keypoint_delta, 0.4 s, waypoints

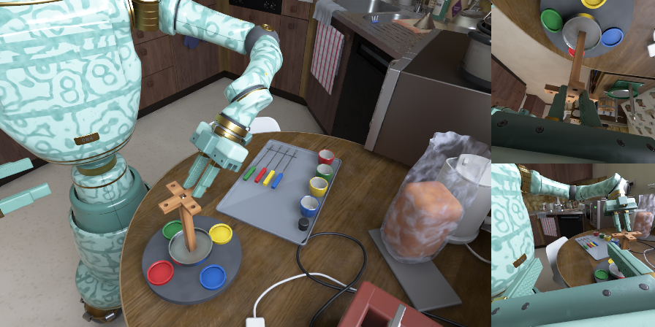R -391 386 420, 72 7 69, 69 -11 -71, 110. L -98 429 440, -51 74 -43, 65 0 -76, 21. Base. Camera 648, 1 64 77, 100 -1 0

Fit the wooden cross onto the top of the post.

R500500500 L500508500486500515514501483
